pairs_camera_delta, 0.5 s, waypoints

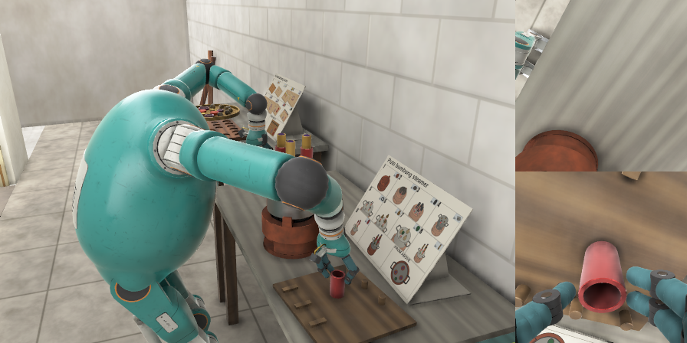R 213 274 1181, 20 83 52, -72 -24 65, 42, tips 0 -30 146, 12 29 147, -12 29 147. L 0 -15 1611, 1 92 39, 67 -30 68, 126, tips 0 95 132, 12 -93 134, -12 -93 134. Base. Camera 769, -2 -93 -37

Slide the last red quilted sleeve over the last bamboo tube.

R: position x=+0 y=+4 z=+1 grip=-10 thumb thumb_x=+0 thumb_y=+5 thumb_z=+0 index index_x=+0 index_y=-4 index_z=+0 middle middle_x=+0 middle_y=-4 middle_z=+0 | L: position x=+0 y=+0 z=+0 thumb thumb_x=+0 thumb_y=+1 thumb_z=-1 index index_x=+0 index_y=-1 index_z=+0 middle middle_x=+0 middle_y=-1 middle_z=+0 | base forward=+0 left=+0 turn_left=+0.0
